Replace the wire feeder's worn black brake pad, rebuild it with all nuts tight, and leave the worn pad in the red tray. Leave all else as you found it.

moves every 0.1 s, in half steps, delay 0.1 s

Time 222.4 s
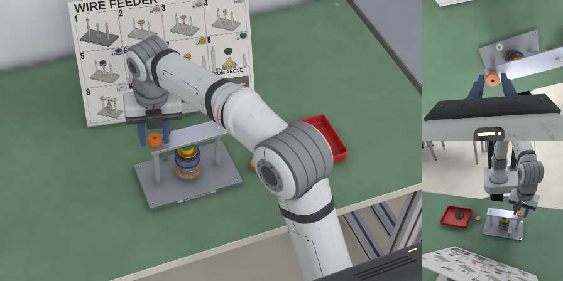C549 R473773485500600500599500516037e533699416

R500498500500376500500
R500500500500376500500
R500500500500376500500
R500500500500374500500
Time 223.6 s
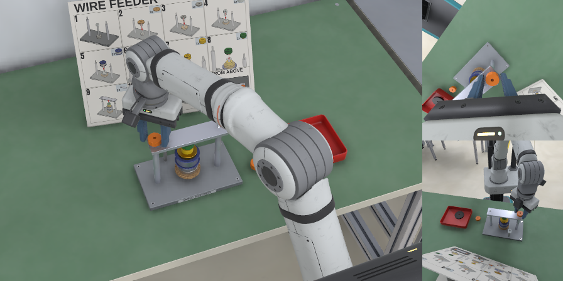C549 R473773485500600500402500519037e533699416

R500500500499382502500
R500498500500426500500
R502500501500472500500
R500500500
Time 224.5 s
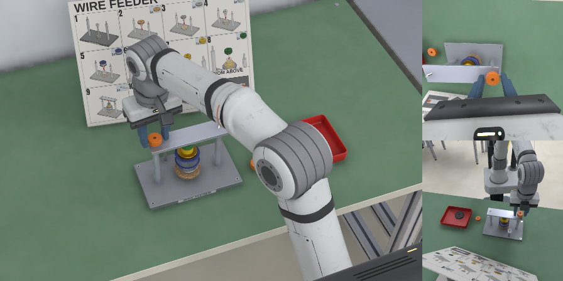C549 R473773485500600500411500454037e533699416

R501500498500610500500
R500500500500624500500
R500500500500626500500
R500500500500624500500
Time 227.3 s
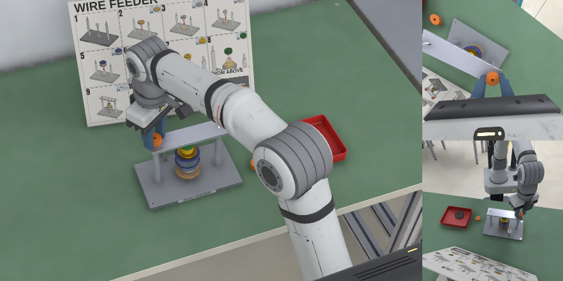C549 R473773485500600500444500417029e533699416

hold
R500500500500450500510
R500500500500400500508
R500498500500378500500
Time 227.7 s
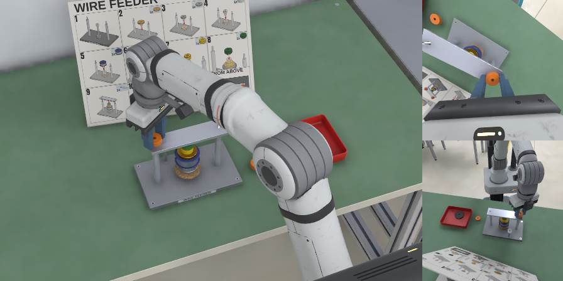C549 R473773485500600500452500412029e533699416

R500498500500376500500
R500498500500374500500
R500500500500374500500
R500500500500376500500
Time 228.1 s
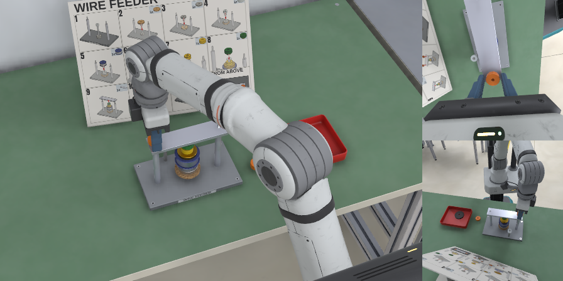C549 R473773485500600500538500408037e533699416

R500500500498376499500
R500500500498376499500
R500500500500376500500
R503500499499376502500
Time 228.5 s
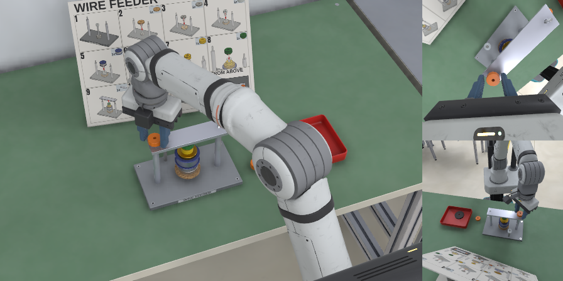C549 R473773485501600499596499472037e533699416

R503498499499376502500
R500500500500376500500
R500500500500374500500
R500500500500374500500
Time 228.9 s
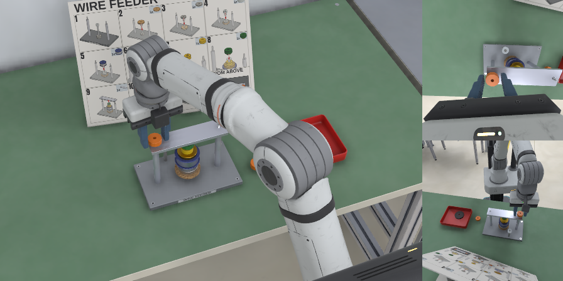C549 R473773485500600499588501547037e533699416

R500500500500376500500
R500500500500376500500
R500500500500376500500
R500498500500376500500
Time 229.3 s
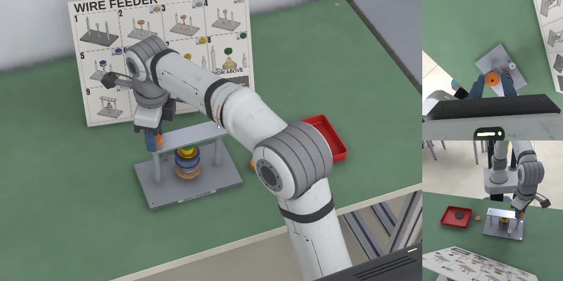C549 R473773485500600499507501600037e533699416

R500498500500376500500
R501500498500376500500
R500500500499376502500
R500500500499374502500
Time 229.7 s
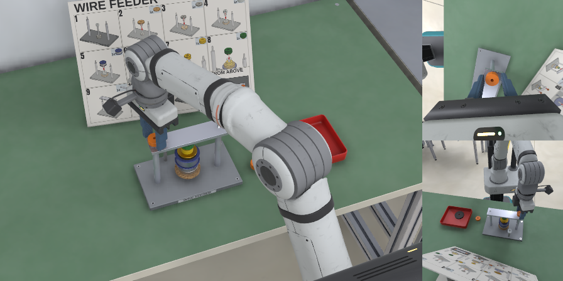C549 R473773485501600499427501568037e533699416

R500500500502374501500
R500500500502376501500
R501498498500384500500
R500498500500426500500
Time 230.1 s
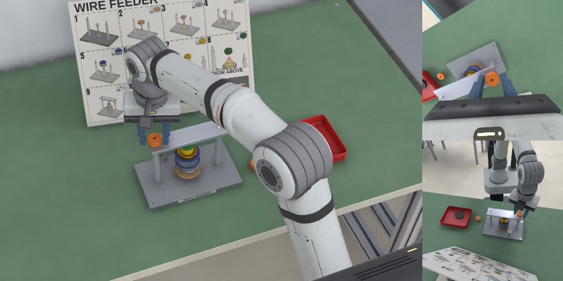C549 R473773485500600500401500485037e533699416

R500500500500470500500
hold
hold
R500500500500550500481
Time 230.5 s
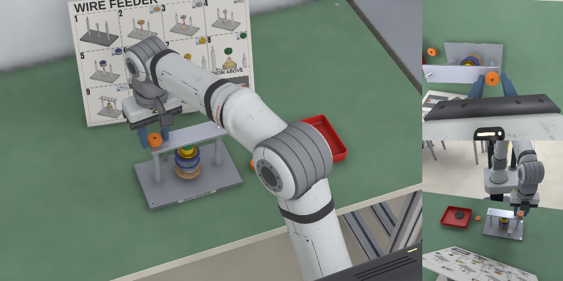C549 R473773485500600500412500453037e533699416

R500500500500600500500
R500500500500624500500
R502500501500624500500
R500500500500624500500
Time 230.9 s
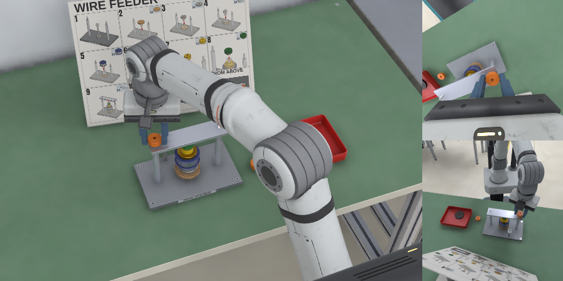C549 R473773485500600500400500508030e533699416

R498500499500626500500
R498500499500626500500
R498500499500624500500
R498500499500624500500
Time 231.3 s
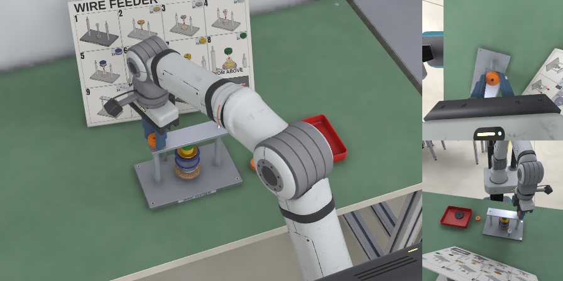C549 R473773485500600500435500576029e533699416

R497500501500624500500
R497500501500626500500
R497500501500626500500
R497500501500624500500
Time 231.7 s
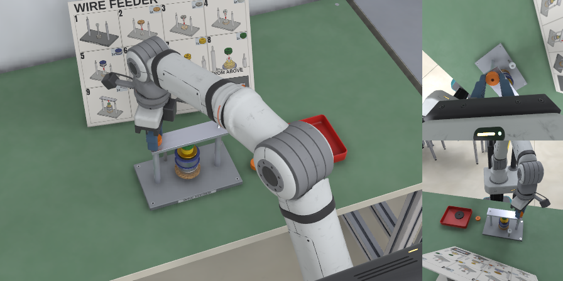C549 R473773485500600500529500596029e533699416

R499500502500624500500
R499500502500624500500
R499500502500624500500
R499500502498626499500
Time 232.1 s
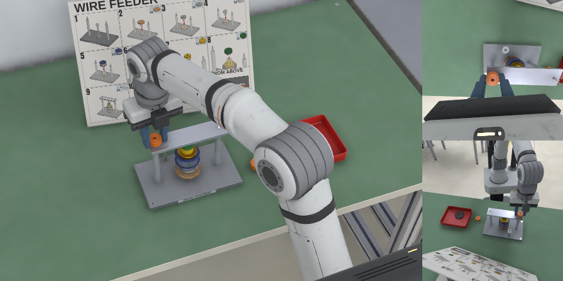C549 R473773485500600500593500537029e533698416

R499500502498626499500
R501500503500624500500
R501500503501624498500
R501500503501624498500
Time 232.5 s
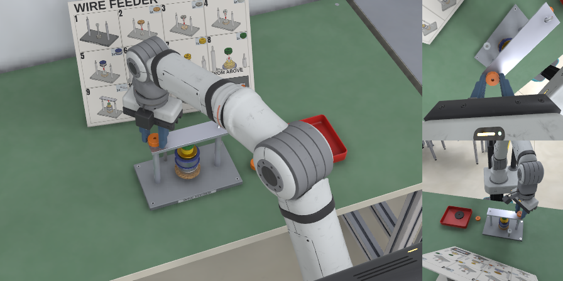C549 R473773485500600499592500461029e533699416

R501500503501624498500
R501500503499626497500
R502500501498626499500
R502500501498624499500
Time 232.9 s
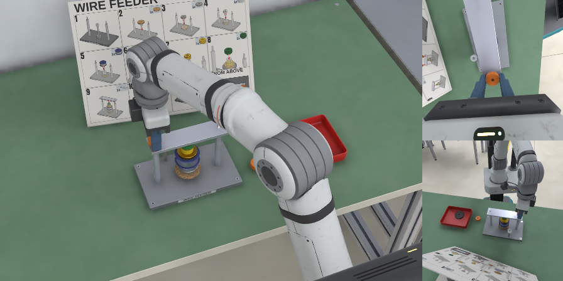C549 R473773485500600500516500401029e533699416

R502500501500616500500
R502500501500576500500
R502500501498530499500
hold
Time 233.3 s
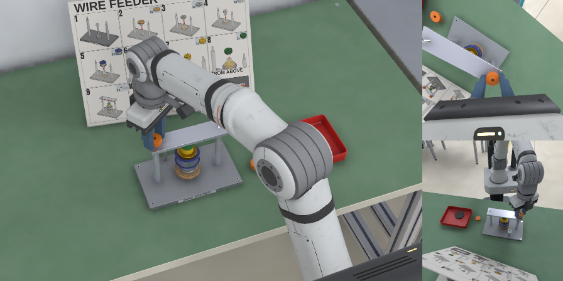C549 R473773485500600500444500417029e533699416

hold
R500500500500450500510
R500498500500400500508
R502498501500376500500
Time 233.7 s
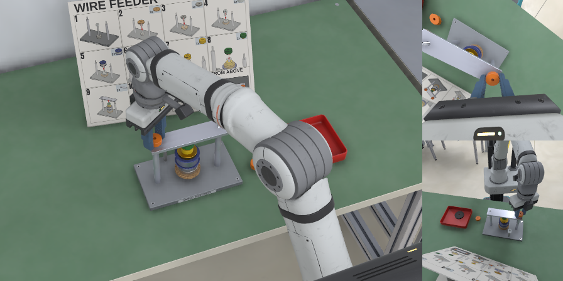C549 R473773485500600500452500412029e533699416

R502500501500376500500
R501500498500376500500
R499500497500374500500
R500498500500374500500
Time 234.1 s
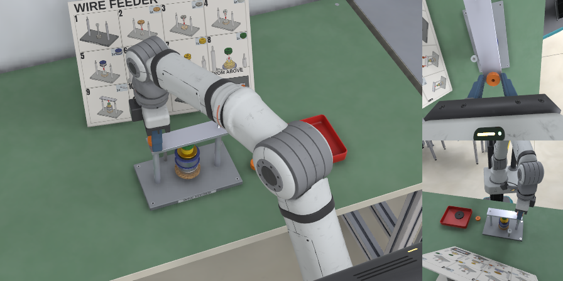C549 R473773485500600500537500407037e533699416

R500498500500376500500
R500500500500376500500
R500500500500376500500
R500500500500376500500
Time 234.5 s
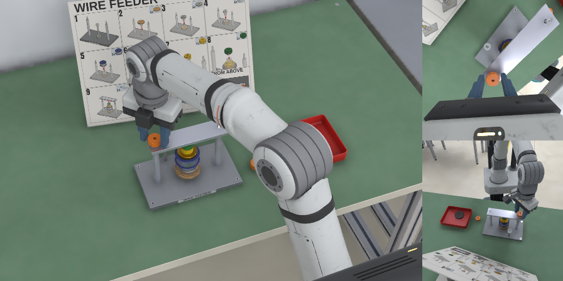C549 R473773485500600500592500461037e533699416

R500500500498376499500
R500500500498374499500
R500500500500374500500
R501500498499376502500
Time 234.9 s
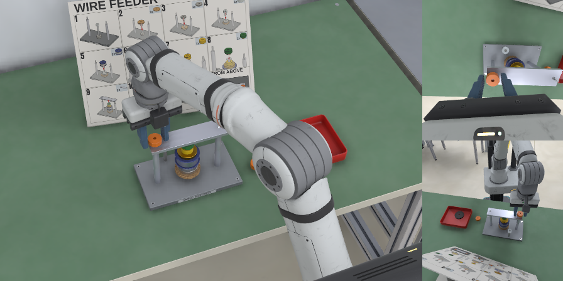C549 R473773485500600499588500547037e533699416

R501498498500376500500
R500498500500376500500
R500500500500376500500
R500500500500376500500
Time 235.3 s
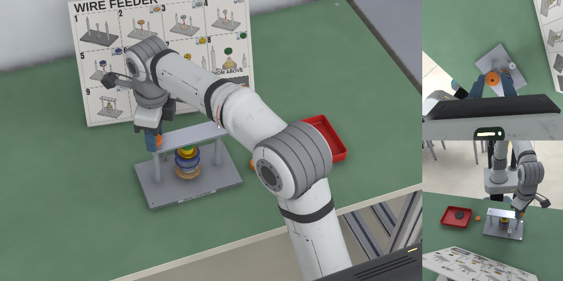C549 R473773485500600499507501600037e533699416

R500500500500376500500
R500500500499374502500
R500500500499374502500
R502500501502376501500
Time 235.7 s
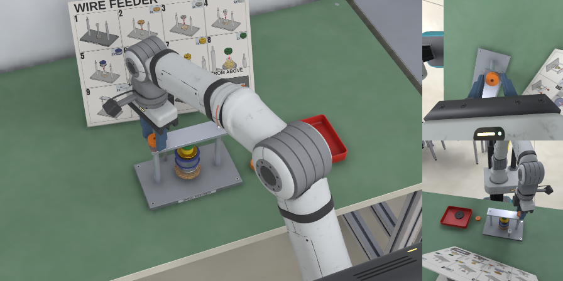C549 R473773485500600499427501568037e533699416

R500498500502376501500
R501498498500376500500
R500500500500384500500
R500500500500426500500
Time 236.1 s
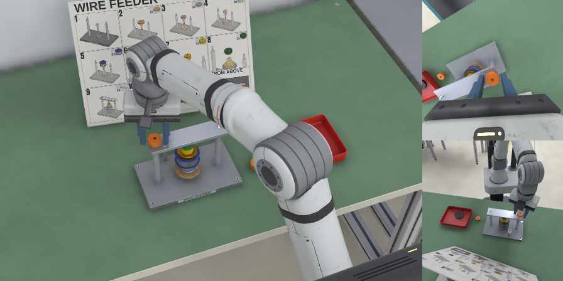C549 R473773485500600500401500485037e533699416

R500500500500470500500
hold
R500500500
R500498500500508500481
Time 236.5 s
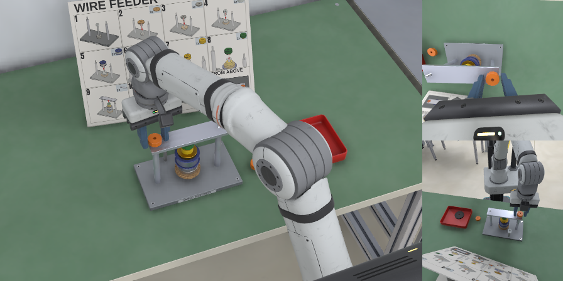C549 R473773485500600500411500453037e533699416

R500498500500548500500
R500500500500592500500
R501500498500616500500
R501500498500620500500
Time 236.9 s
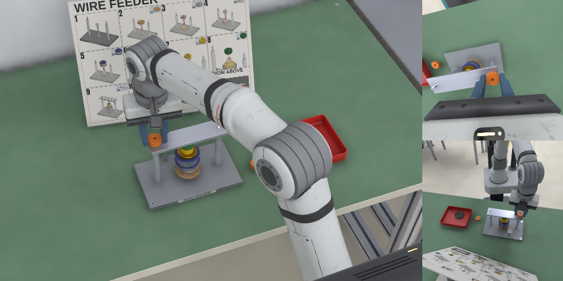C549 R473773485500600500403500474029e533699416

R499500497500620500500
R498500499500620500500
R498500499500620500500
R498500499500620500500
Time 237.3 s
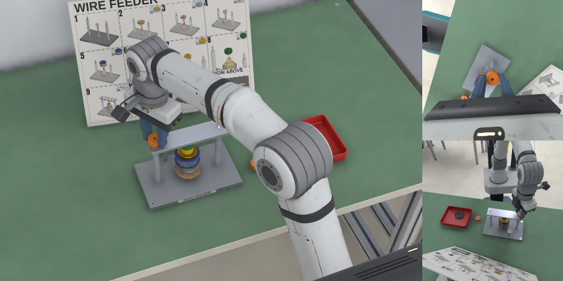C549 R473773485500600499424501565029e533699416

R498500499500620500500
R498500499500620500500
R497500501500620500500
R497500501500620500500
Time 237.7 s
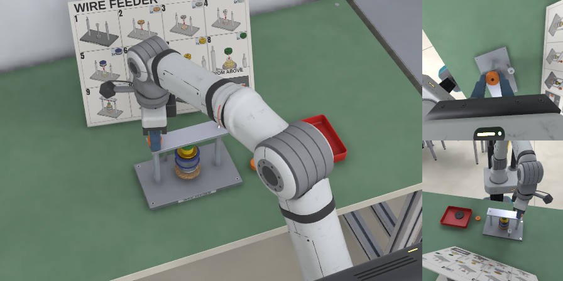C549 R473773485500600499489501599029e533698416

R497502501500620500500
R497502501500620500500
R499502502500620500500
R498502504498620499500
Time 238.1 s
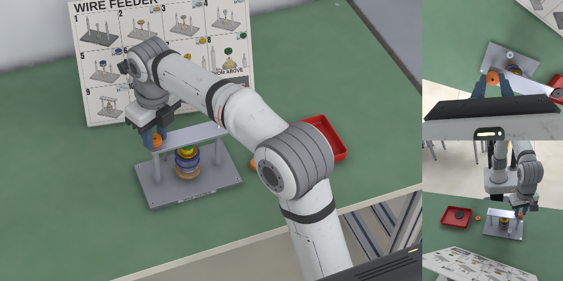C549 R473773485500600500568501573029e533698416

R498502504498620499500
R498502504500620500500
R500502504501620498500
R501502503501620498500
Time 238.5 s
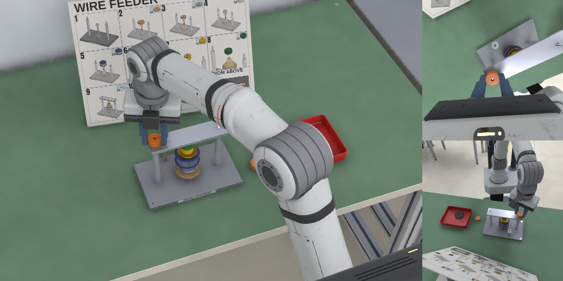C549 R473773484499600499599500485029e533699416

R501502503501620498500
R501502503501622498500
R501502503499622497500
R501502503498614499500
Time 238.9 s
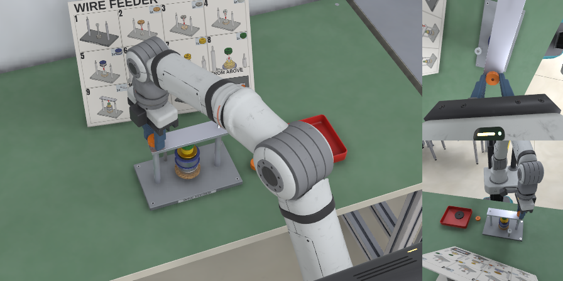C549 R473773485500600500554500416029e533698416

R502502501500576500500
hold
R500500500500508500500
hold
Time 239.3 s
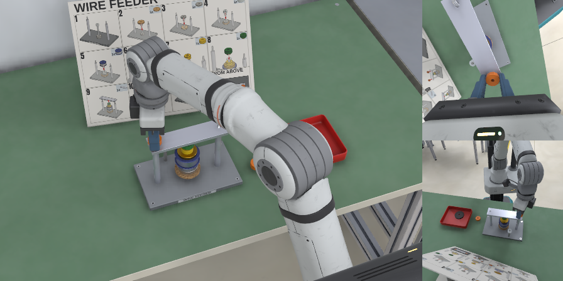C549 R473773485500600499504499400029e533699416

hold
R499500502500502500512
hold
hold
R500500500
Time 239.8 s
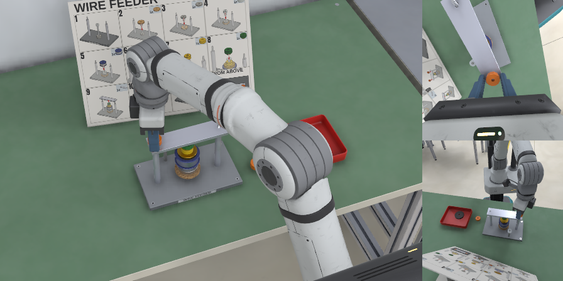C549 R473773485500600499503499400039e533699416

hold
hold
hold
R504466500500488500504
R515434501500470500500
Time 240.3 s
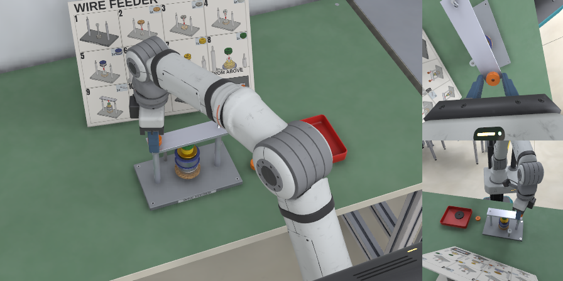C549 R473773485500600499503499400040e533699416

R549424510500438500500
R583442519500412500500
R604466526500396500500
R611486525500392500500
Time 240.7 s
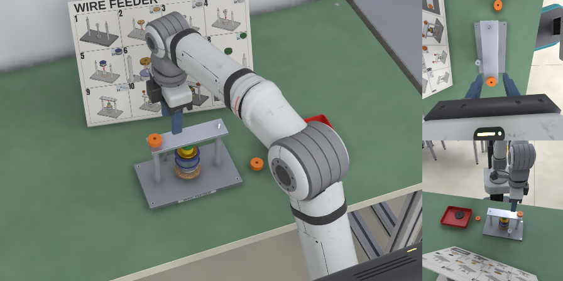C549 R485759488500600499550500413044e539696414

R611508525500392500500
R611524525500392500500
R605542524501392498500
R598556525501392498500
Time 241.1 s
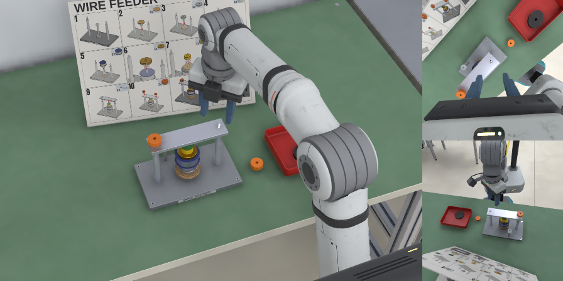C549 R508762493499600499596501473044e548693411

R585572523501392498500
R574586519501392498500
R557600512501392498500
R540606510500394500500
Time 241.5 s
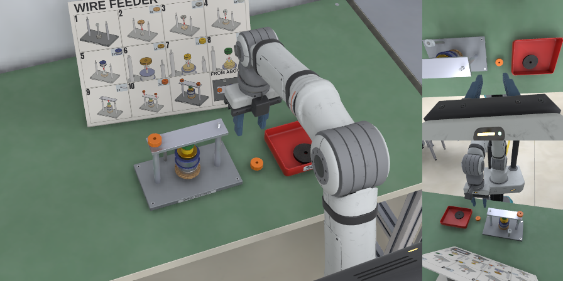C549 R525778497500600500588500548044e553693412

R524600506500404500500
R512586504500420500500
R504552500501450498500
hold
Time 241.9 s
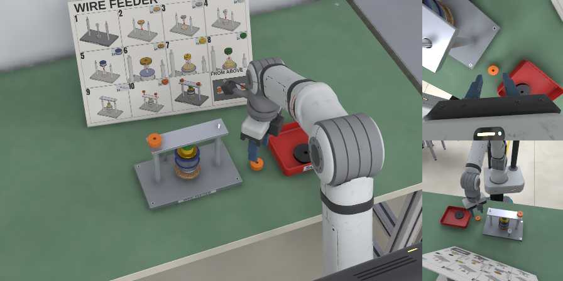C549 R529796498500600499546501589044e553695419

hold
hold
R500526500
R500550500
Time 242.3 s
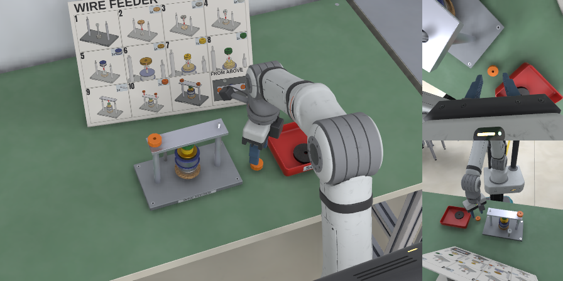C549 R529798498500600500539500592044e553696420

R500556500
R500540500
R500520500
hold
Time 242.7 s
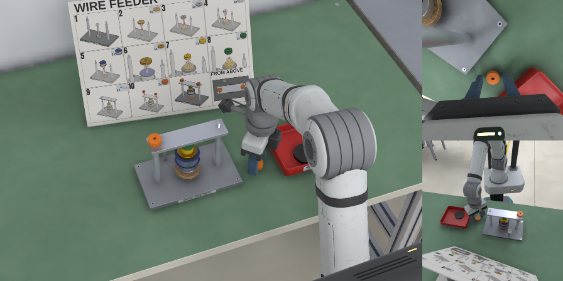C549 R529808498500600500539500592044e551698424

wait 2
R500498500500500500460
R500500500500500500460
R500500500500500500460
R500500500500500500460
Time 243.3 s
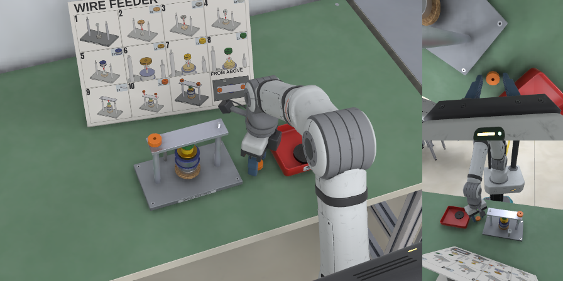C549 R529808498500600500539500592042e551698424

R500498500500500500467
hold
hold
hold
